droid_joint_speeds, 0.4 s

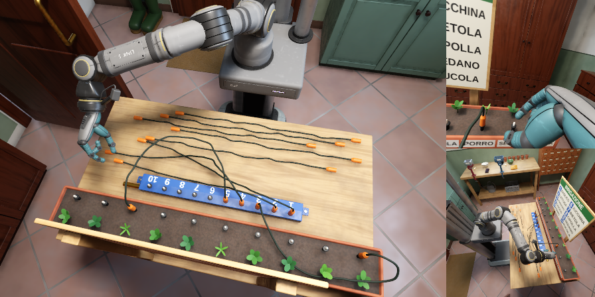R joints 12 55 -59 73 -76 -72 129, 563 -310 230, 35 46 -81, 88 -45 13, 12, tips 13 22 104, 13 57 105, 5 36 62. Torso joints 578. Base. Camera 780 77 892, -40 -12 -91, -20 98 -4

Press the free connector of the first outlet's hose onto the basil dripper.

[-0.46, -0.29, -0.42, 0.69, -0.29, 0.13, -0.78, 0.84, 0.000, 0.000, 0.000, 0.000, 0.000, 0.000, 0.000, 0.000, 0.000, 0.000, 0.000, 0.000, 0.000]
